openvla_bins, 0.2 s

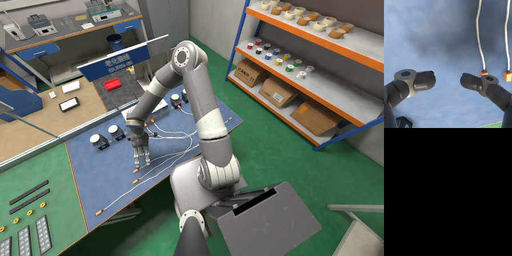R -329 140 856, -16 63 76, 26 77 -59, 32, tips 0 -29 158, 30 122 159, 0 27 160, -30 125 157. Base. Camera 1698, 0 -50 -86

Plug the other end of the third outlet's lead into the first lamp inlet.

121 152 118 133 112 102 54 128 128 128 128 128 128 128 128 128 128 128 128 128 128 128
